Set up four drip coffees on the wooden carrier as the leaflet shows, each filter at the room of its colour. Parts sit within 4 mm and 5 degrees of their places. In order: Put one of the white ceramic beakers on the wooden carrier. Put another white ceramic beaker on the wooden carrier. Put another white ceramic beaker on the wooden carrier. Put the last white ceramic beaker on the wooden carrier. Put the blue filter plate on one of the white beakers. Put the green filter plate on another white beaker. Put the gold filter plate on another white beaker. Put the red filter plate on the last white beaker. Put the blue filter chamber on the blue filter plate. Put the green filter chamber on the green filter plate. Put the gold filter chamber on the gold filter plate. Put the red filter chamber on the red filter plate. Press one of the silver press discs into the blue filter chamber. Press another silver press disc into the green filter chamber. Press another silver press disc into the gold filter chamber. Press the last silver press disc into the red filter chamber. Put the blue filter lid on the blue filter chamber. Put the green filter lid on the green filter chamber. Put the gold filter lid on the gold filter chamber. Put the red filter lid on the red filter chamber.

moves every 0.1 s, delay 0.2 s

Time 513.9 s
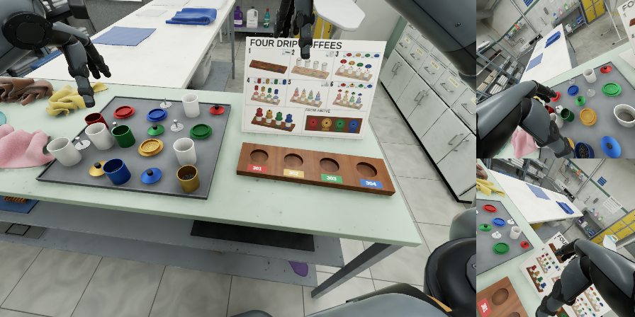C549 R534540366500600500477500597096t517487622i529606624m506607625r482607621e605541304 L432554349500600501524501403096t517513622i529394623m506393625r482393621e387551262 E486548

hold
R500498500 L500498500
R500494500e500494500 L500494500e500494500
R500488500e501487500 L500488500e500487500
R500482499e501481499 L500482499e500481499
R500477499e500478500 L500477499e500478500
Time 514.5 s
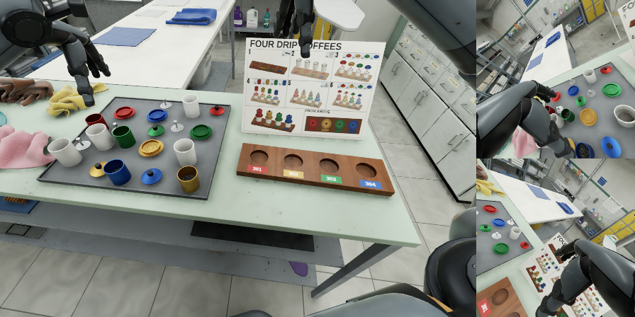C549 R534540366500600500477500597096t517487622i529606624m506607625r482607621e605541304 L432554349500600501524501403096t517513622i529394623m506393625r482393621e387552262 E486548

R501472500e499476501 L500473499e501476501
R500472500e498476502 L500472500e501475502
R500477500e499478501 L500476500e500477501
R500479500e500479500 L500479500e500479500
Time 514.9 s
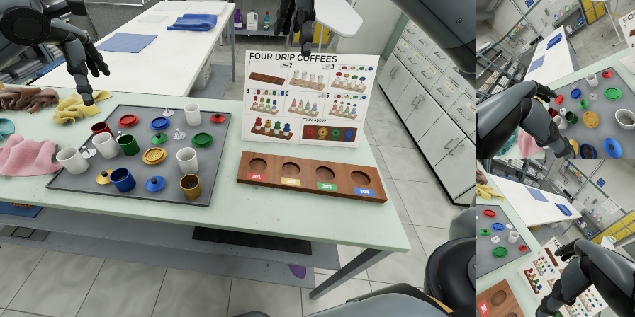C549 R534538366500600500477500597096t517487622i529606624m506607625r482607621e605542304 L432553349500600501524501403096t517513622i529394623m506393625r482393621e388552262 E486548

R500479500e500479500 L500480500e500479500
R500479499e500479500 L500479500e500479500
R500478499e500478500 L500477500e500478500
R500479500e500478500 L500478500e500478500
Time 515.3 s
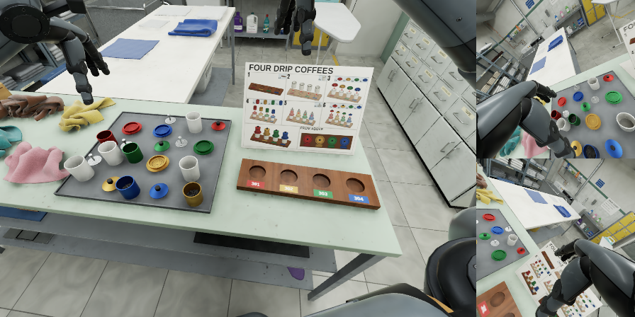C549 R534538366500600500477500597096t517487622i529606624m506607625r482607621e605542304 L432553349500600501524501403096t517513622i529394623m506393625r482393621e388552263 E486548

R500478500e500478500 L500479500e500478499
R500478500e500477500 L500478499e500478500
R500477500e500477500 L500477499e500477500
R500477500e500477500 L500477500e500477500
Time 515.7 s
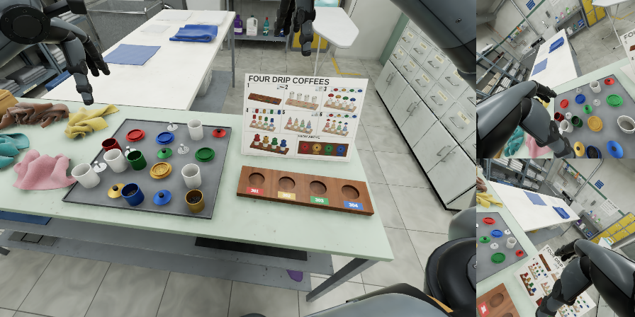C549 R534538366500600500477500597096t517487622i529606624m506607625r482607621e605542304 L432553349500600501524501403096t517513622i529394623m506393625r482393621e388552263 E486548

R500480500e501478499 L500480500e499479499
R500486500e503482498 L500486500e499482498
R500493499e502490499 L500493500e498491499
Re501497499 Le500497500
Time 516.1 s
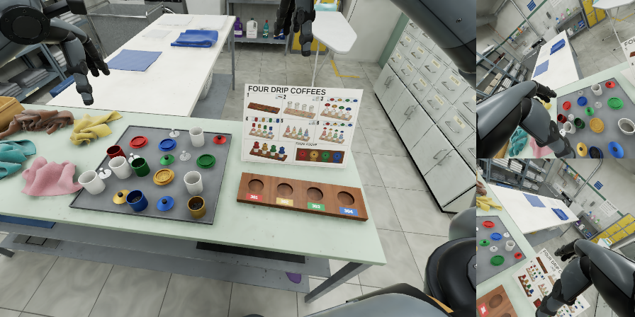C549 R534539366500600500477500597096t517487622i529606624m506607625r482607621e605541304 L432553349500600501524501403096t517513622i529394623m506393625r482393621e388552263 E486548

hold
R500498501
hold
hold
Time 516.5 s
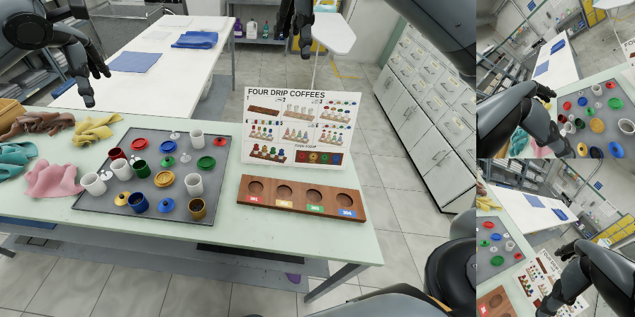C549 R534540366500600500477500597096t517487622i529606623m506607625r482607621e606541303 L432554349500600501524501403096t517513622i529394623m506393625r482393621e387551262 E486548

R500501499
R500505500
R501513501500499500500
R503523501500497500500e509513493
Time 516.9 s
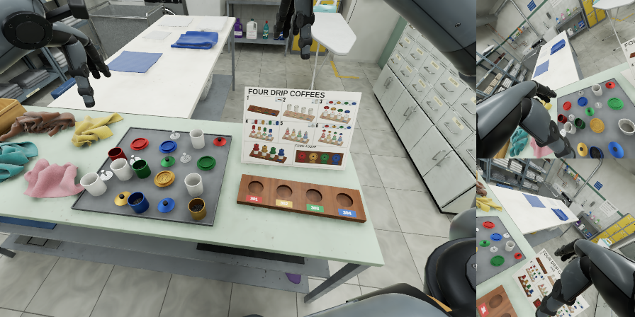C549 R534540366500600500477500597096t517487622i529606623m506607625r482607621e606541304 L432554349500600501524501403096t517513622i529394623m506393625r482393621e387551262 E486548

R503531499500496500500e510520492
R504536497500496501500e511520489
R504539495500495500500
R504539492500495500500
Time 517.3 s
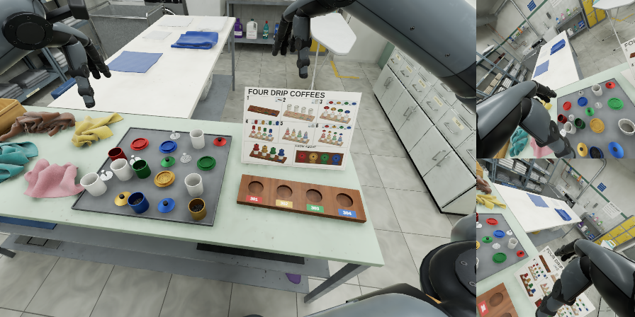C549 R535551366500600500472500596096t517487622i529606623m506607625r482607621e609546301 L432554349500600501524501403096t517513622i529394623m506393625r482393621e387551262 E486548

R504536490500495500500e512520484
R503531490500495500500
R502525491500496500500
R501516493
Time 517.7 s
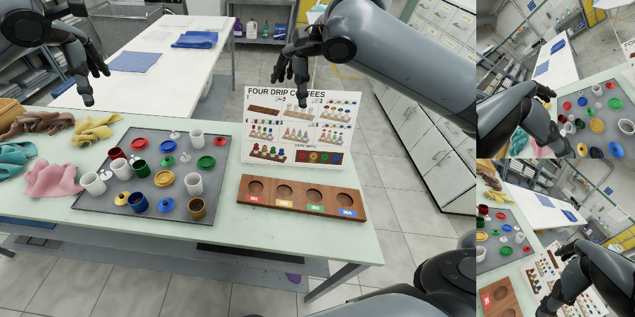C549 R536567363500600500465500593096t517487622i529606623m506607625r482607621e615553294 L432553349500600501524501403096t517513622i529394623m506393625r482393621e387551262 E486548

R501508496500499500500
hold
hold
hold
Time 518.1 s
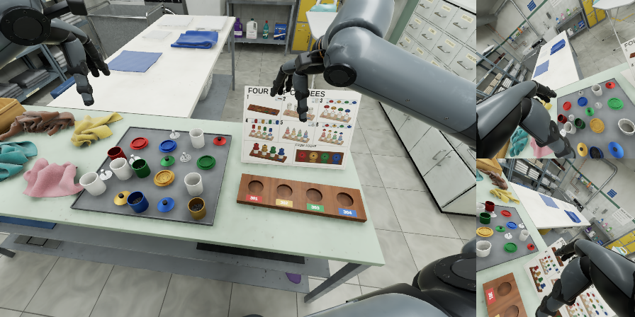C549 R537573360500600500462500592096t517487622i529606623m506607625r482607621e617555290 L432553349500600501524501403096t517513622i529394623m506393625r482393621e387551262 E486548

hold
Re498506502
Re494521506
Re489532509
Re485537510
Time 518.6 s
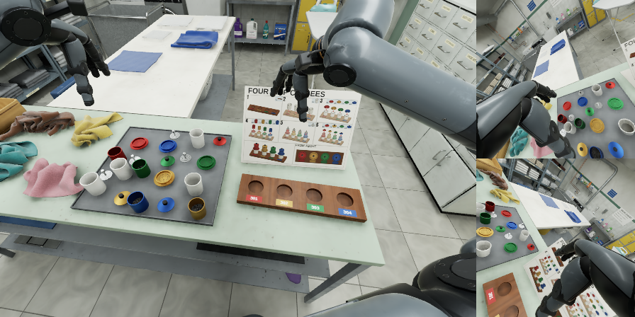C549 R537573360500600500462500592096t517487622i529606623m506607625r482607621e617557290 L432553349500600501524501403096t517513622i529394623m506393625r482393621e387551262 E486548

Re482535510
R500501500e480534509
Re476534509
Re473533509
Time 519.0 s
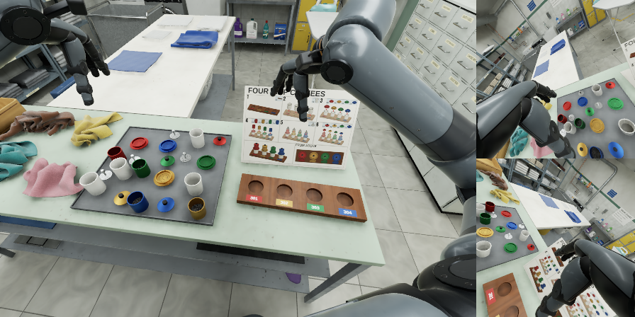C549 R537573360500600500462500592096t517487622i529606623m506607625r482607621e611571294 L432553349500600501524501403096t517513622i529394623m506393625r482393621e387551262 E486548

R500500499e472530508
R500500500e474524506
Re484513503
R500500500
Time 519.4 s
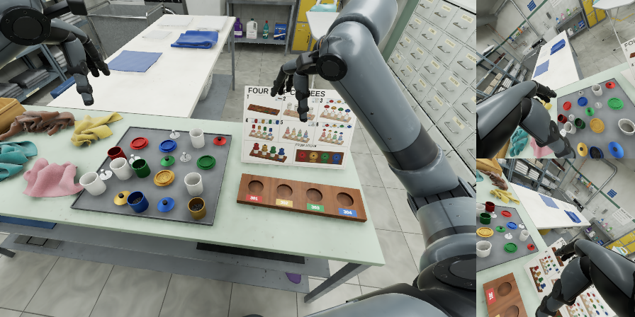C549 R537573360500600500461500592096t517487622i529606623m506607625r482607621e600586297 L432553349500600501524501403096t517513622i529394623m506393625r482393621e388551262 E486548

hold
hold
hold
B500500501
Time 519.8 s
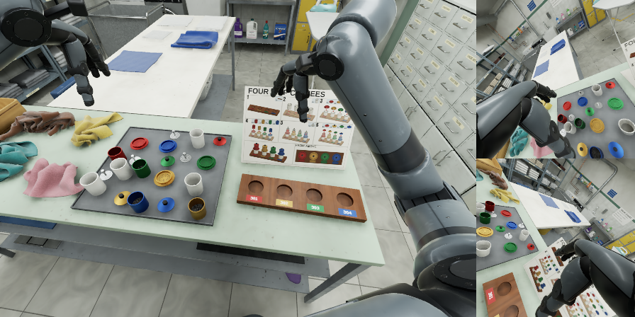C549 R537573360500600500461500592096t517487622i529606623m506607625r482607621e596589298 L432553349500600501524501403096t517513622i529394623m506393625r482393621e387551262 E486548

B500500506
B500500515
B500500525
L498500499 B500500535
B500500543
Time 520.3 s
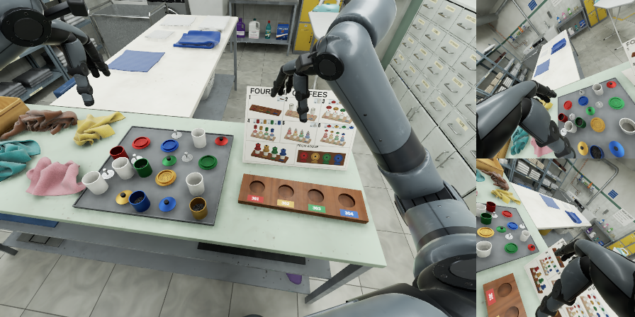C549 R537574360500600500461500592096t517487622i529606623m506607625r482607621e595589298 L432553349500600501524501403096t517513622i529394623m506393625r482393621e387551262 E486548

R498500499 L498500499 B500500550
R498500499 B500500557
B500500563
R499499500 B500500568
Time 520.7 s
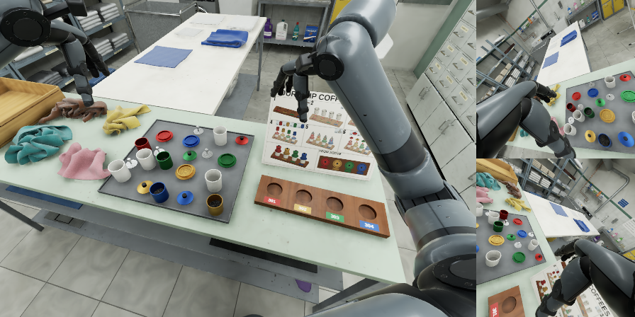C549 R537574360500600500461500592096t517487622i529606623m506607625r482607621e596589298 L431553349500600501524501403096t517513622i529394623m506393625r482393621e387551262 E486548

L499500499 B500500573
B500500577
L499499499 B500500580
B500500581
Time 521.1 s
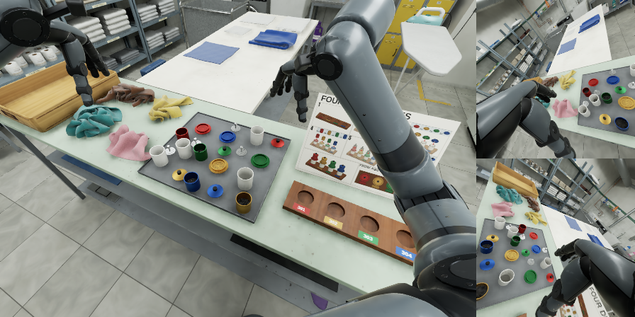C549 R536573360500600500461500592096t517487622i529606623m506607625r482607621e595589298 L431553349500600501524501403096t517513622i529394623m506393625r482393621e387551262 E486548

B500500582
L500500499 B500500581
B500500580
B500500577
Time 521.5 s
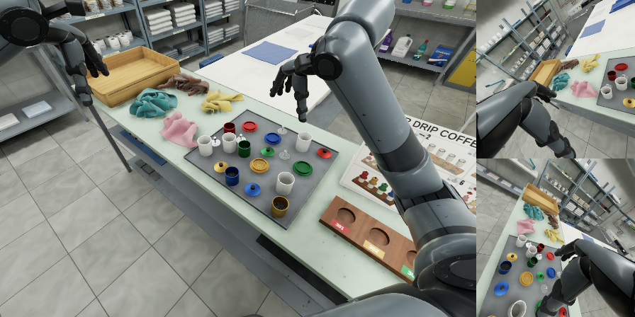C549 R536573360500600500461500592096t517487622i529606623m506607625r482607621e596589298 L431553349500600501524501403096t517513622i529394623m506393625r482393621e387551262 E486548

B500500573
B500500567
B500500561
L502499500 B500500555
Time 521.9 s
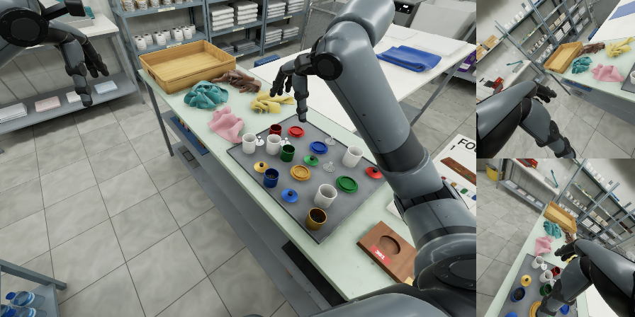C549 R536573360500600500461500592096t517487622i529606623m506607625r482607621e596589298 L431553349500600501524501403096t517513622i529394623m506393625r482393621e387551262 E486548

B500500548
B500500539
R502500500 L501500500 B500500530
B500500522
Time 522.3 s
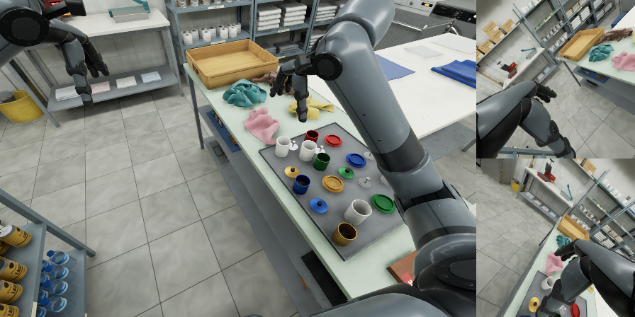C549 R536573360500600500461500592096t517487622i529606623m506607625r482607621e596589298 L431553349500600501524501403096t517513622i529394623m506393625r482393621e387551262 E486548

L502500500 B500500513
R502500499 L502500501 B501500504
B506500500
B513500499
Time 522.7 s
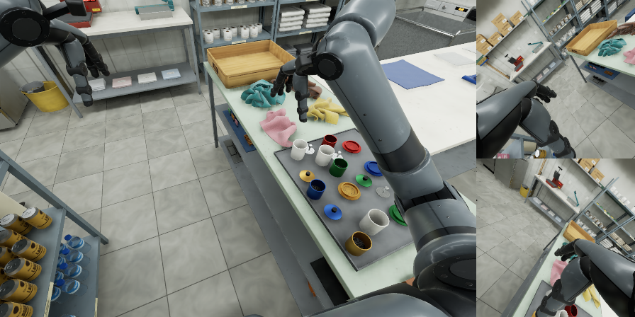C549 R537573360500600500461500592096t517487622i529606623m506607625r482607621e596589298 L431553349500600501524501403096t517513622i529394623m506393625r482393621e388551262 E486548

L500501502 B522500499
B531500499
B538500500
B545500500
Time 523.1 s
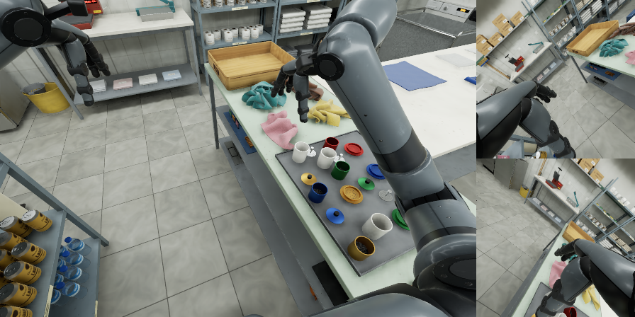C549 R537573360500600501461499592096t517487622i529606623m506607625r482607621e595589299 L432553349500600501524501403096t517513622i529394623m506393625r482393621e387551264 E486548

B551500500
L500500501 B556500499
B559500499
B562500499
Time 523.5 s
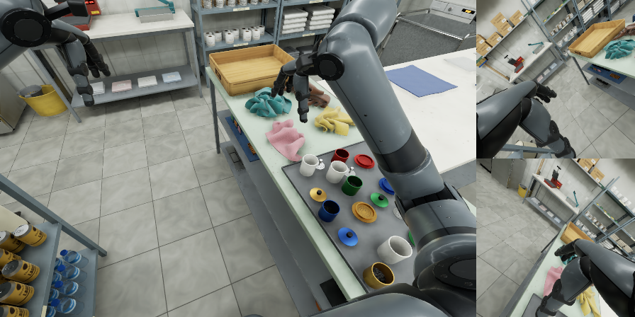C549 R537573360500600500461500592096t517487622i529606623m506607625r482607621e596589298 L432553349500600501524501403096t517513622i529394623m506393625r482393621e387551263 E486548

B565500500
B566500500
B565500500
R500500500 B563500499
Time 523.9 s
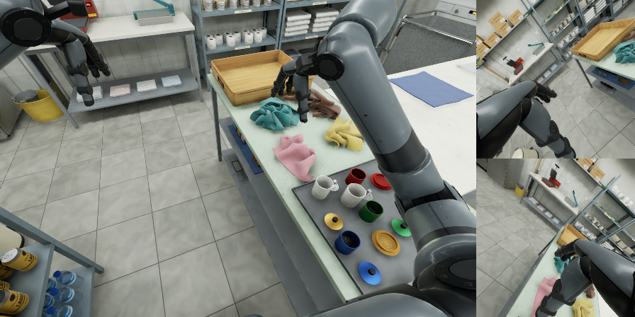C549 R537573360500600500461500592096t517487622i529606623m506607625r482607621e596589298 L432553349500600501524501403096t517513622i529394623m506393625r482393621e387551263 E486548

B560500499
B556500499
B551500500
B545500500
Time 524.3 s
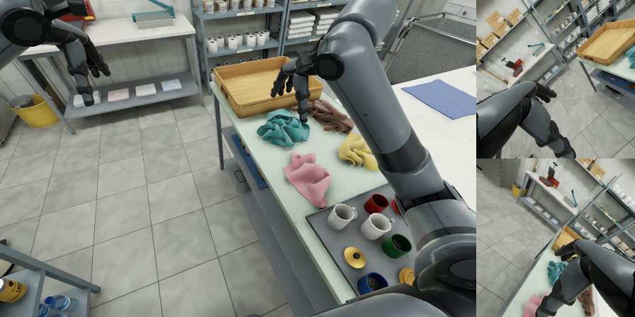C549 R537574360500600500461500592096t517487622i529606623m506607625r482607621e596589297 L432554349500600501524501403096t517513622i529394623m506393625r482393621e388551262 E486548

B538500500
B531500500
B523500500
B515500500
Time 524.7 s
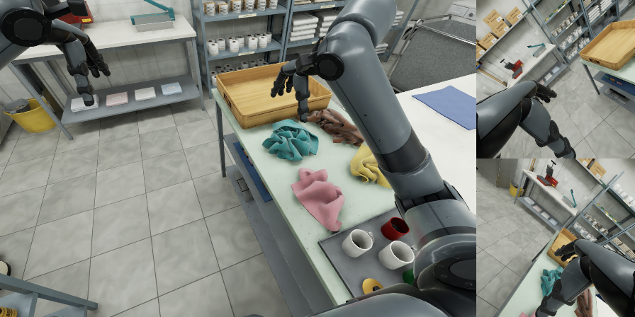C549 R537574360500600500461500592096t517487622i529606623m506607625r482607621e596589297 L432554349500600501524501403096t517513622i529394623m506393625r482393621e388551262 E486548

hold
B501500496
B499500489
B500500479
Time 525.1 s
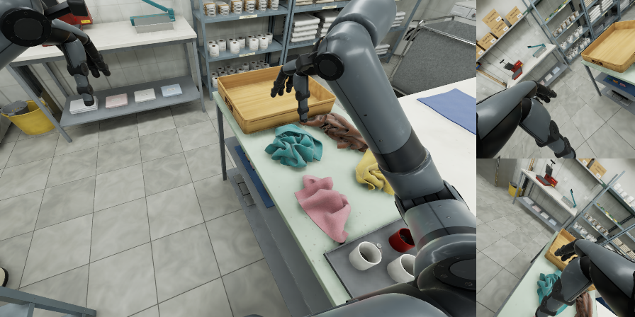C549 R537574360500600500461500592096t517487622i529606623m506607625r482607621e596589297 L432554349500600501524501403096t517513622i529394623m506393625r482393621e388551261 E486548

B500500470
R502501502 L502501503 B500500462
B500500455
R502500499500501501500 B500500449
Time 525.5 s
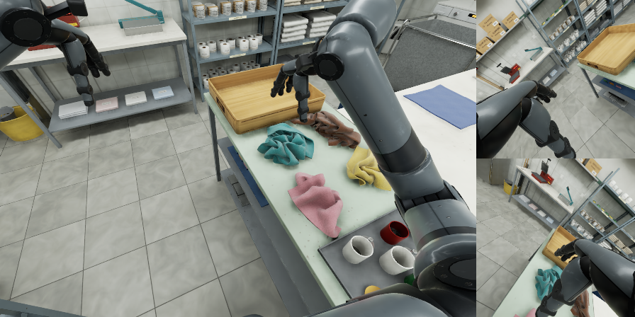C549 R537573360501600500461500592096t517487622i529606623m506607625r482607621e596589298 L432553349500600501524501403096t517513622i529394623m506393625r482393621e388551263 E486548

B500500443
R501499499500500500500 L501499499 B500500437
B500500431
L501500501 B500500426
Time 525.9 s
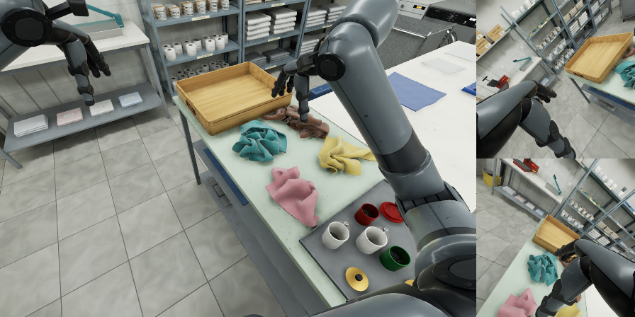C549 R537574360500600500462500593096t517487622i529606623m506607625r482607621e596589298 L432553349500600501524501403096t517513622i529394623m506393625r482393621e388551263 E486548

B500500423
R501500499 B500500420
L501499499 B500500418
B500500417
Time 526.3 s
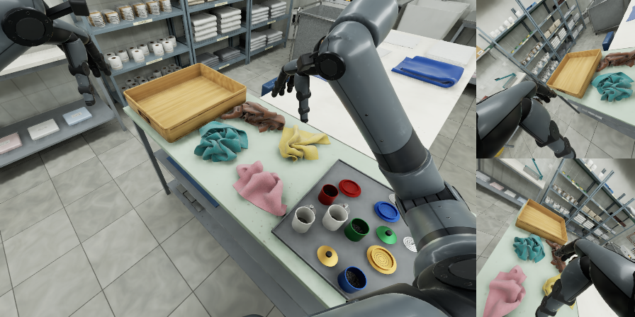C549 R537573360500600500462500592096t517487622i529606623m506607625r482607621e596589297 L432554349500600501524501403096t517513622i529394623m506393625r482393621e388551262 E486548

B500500417
B500500418
B500500420
B500500423
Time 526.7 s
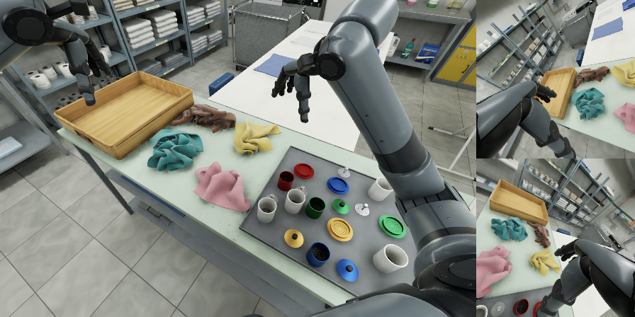C549 R537574360500600500462500592096t517487622i529606623m506607625r482607621e596589298 L432553349500600501524501403096t517513622i529394623m506393625r482393621e388551263 E486548

B500500427
B500500432
B500500437
L499500499 B500500443
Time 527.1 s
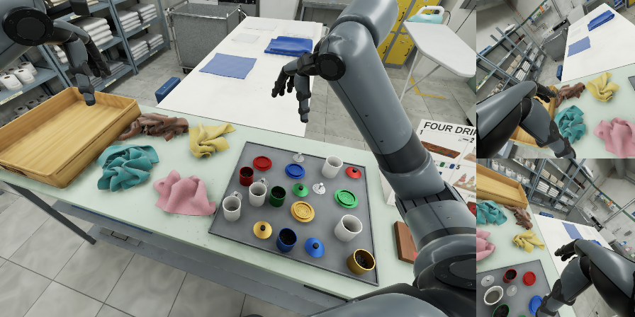C549 R537574360500600500462500592096t517487622i529606623m506607625r482607621e596589298 L432553349500600501524501403096t517513622i529394623m506393625r482393621e388551263 E486548

B500500450
B500500458
R498499500 B500500465
L498500499 B500500473
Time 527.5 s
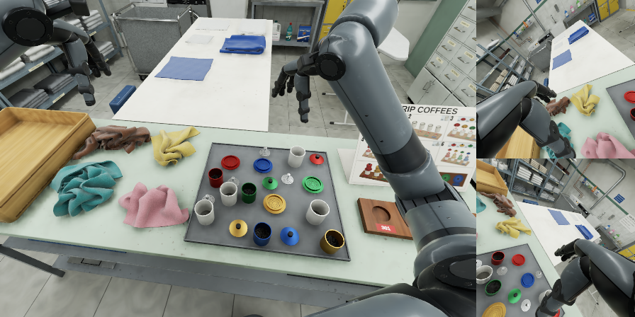C549 R537574360500600500462500592096t517487622i529606623m506607625r482607621e596589298 L432553349500600501524501403096t517513622i529394623m506393625r482393621e388551263 E486548

B500500481
B500500490
R498500499 L498500499
hold
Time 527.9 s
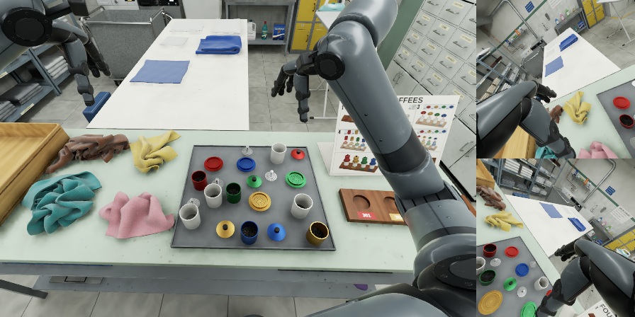C549 R537573360500600500462500592096t517487622i529606623m506607625r482607621e596589298 L432553349500600501524501403096t517513622i529394623m506393625r482393621e387551263 E486548

R499500500
hold
hold
hold
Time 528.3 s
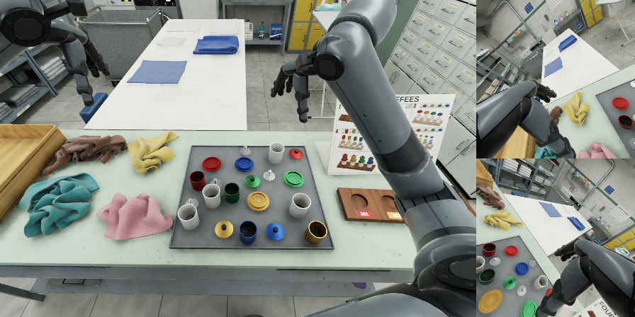C549 R537573360500600500462500592096t517487622i529606623m506607625r482607621e596589298 L432553349500600501524501403096t517513622i529394623m506393625r482393621e388551262 E486548

E493500
E471502
E438504
E407506
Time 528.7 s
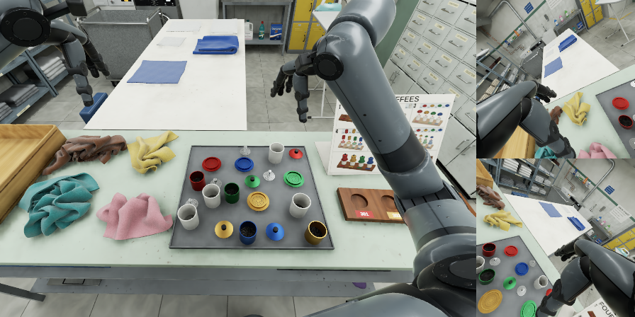C549 R536574360500600500461500592096t517487622i529606623m506607625r482607621e595589299 L431553348500600501525501403096t517513622i529394623m506393625r482393621e387551262 E486548

E389507
E390507
E409506
E443504
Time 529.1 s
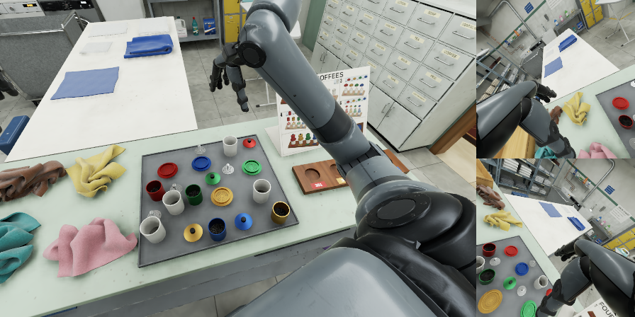C550 R491573363500600500433500574096t517487622i529606623m506607625r482607621e567589325 L396553318500600501555501417096t517513622i529394623m506393625r482393621e383551221 E467549

hold
hold
hold
hold
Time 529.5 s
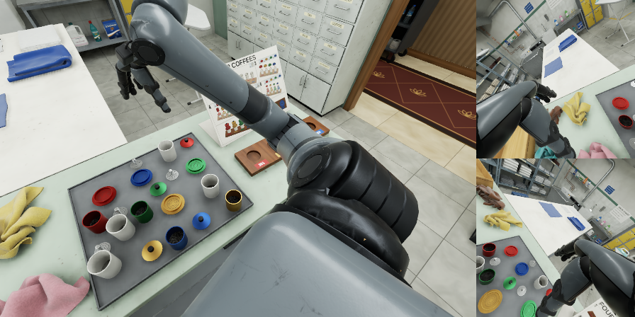C551 R450573353500600500414500550096t517487622i529606623m506607625r482607621e535588339 L373552280499600501578501438096t517513622i529394623m506393625r482393621e391550184 E449550

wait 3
Rr500499500
Rr502480501
Rr504448488
Rr505437458
Rr503457448
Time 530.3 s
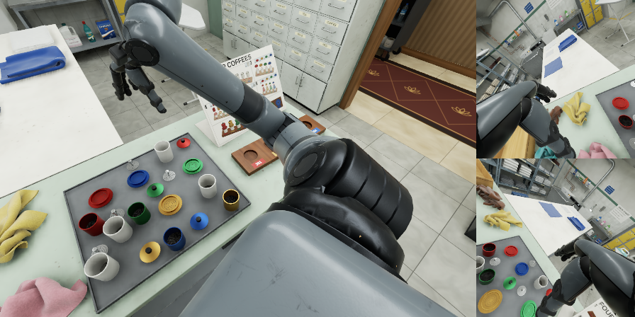C551 R449573352500600500413500549096t517487622i529606623m506607625r482602622e534588340 L373552279499600501579501439096t517513622i529394623m506393625r482393621e392550183 E448550

Rr501485460
hold
Rr500500495
R500500500t500503501i500498501m500497500r500500498 L500500499
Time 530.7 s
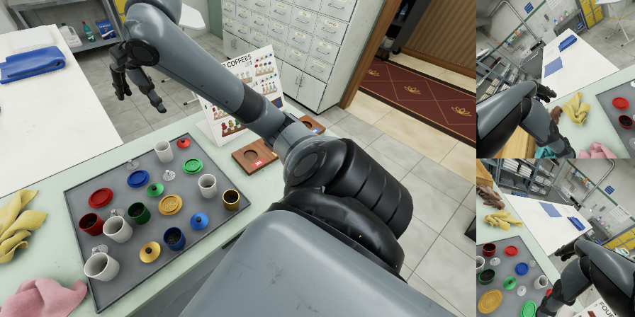C551 R449573352500600500413500549096t517487622i529606623m506607625r487540572e534588340 L373552279499600501579501439096t517513622i529394623m506393625r482393621e392550183 E448550

R499504503t500508502i499492501m500492500e504499501 L499502492
R497509506500501500500t500512502i499489501m500488500e509497502 L497504483499499499500
R495514509500503500500t500508501i499489500m500488500e512495502 L496506473499498499500
R493519513500504500500t500504500i500496500m500495500e510499500 L494508464500497500500
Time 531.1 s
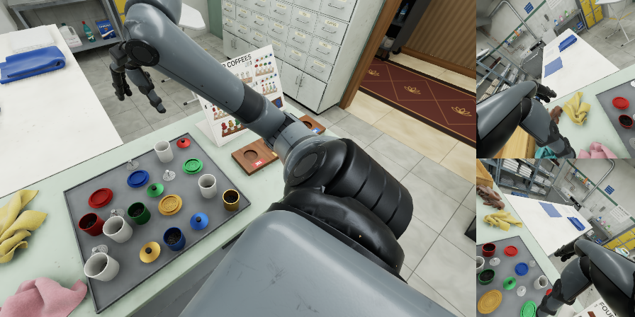C551 R449573353500600500413500549096t517490623i529603624m506604625r487540567e534588340 L373553277499600501579501439096t517513622i529394623m506393625r482393621e392550182 E448550

R491526517500506500500t500503500i500497500m500496500 L493510457500497500500
R490531521500508500500 L493511454500497500500
R488535523500510501500i500498500 L492511453500497500500
R488539525500511501500t500513501i499493501m500493500r500500498 L492511453500497500500
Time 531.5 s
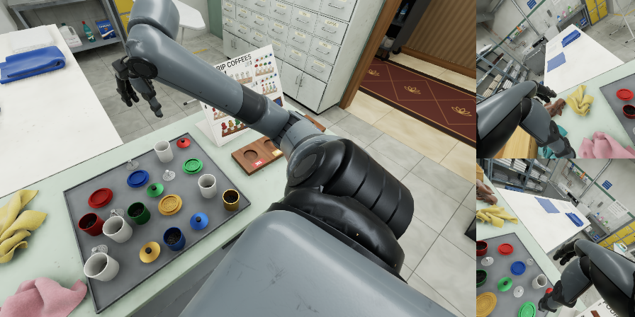C551 R446582359500600500416501555078t517499624i528593625m506593625r487540567e538588340 L370556263500600500581500442096t517513622i529394623m506393625r482393621e395551167 E448550

R488541525501511500500t499500500i500499500m500499500r500500499e495514490 L493511454499497500500e529496458
R488542523501510500500t500508500i500495500m500496500r500500499e492515489 L494511454499497499500e525513468
R488543522501509500500t500495499i500503499m500503500r500500501 L493513454499497499500e522527476
R489544521501509500500t500497499 L491513453499497500500e522535480
